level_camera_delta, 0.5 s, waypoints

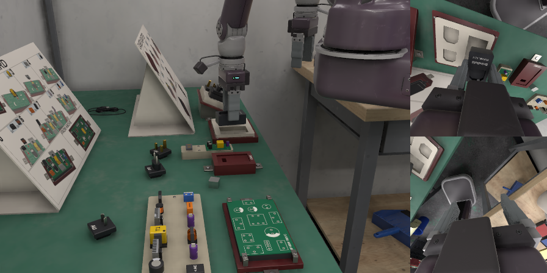R 283 231 1121, 0 100 0, 51 0 86, 94. L 66 344 981, 0 100 -2, 19 -2 -98, 45. Base. Camera 422, 0 39 92, 100 1 0

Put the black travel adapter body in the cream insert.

R499500500 L507515505501512500490 B500500500
